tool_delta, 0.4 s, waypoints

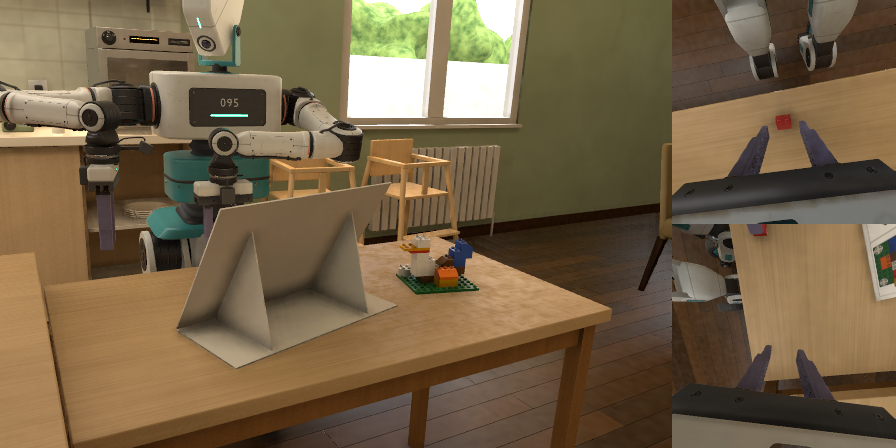R -467 364 1166, 0 100 0, 27 0 -96, 46. L -253 424 1322, 0 100 0, 89 0 45, 56. Base. Camera 482, 1 26 97, 100 -4 0

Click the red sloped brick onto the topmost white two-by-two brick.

R500500500 L501500535500500501500 B500500500
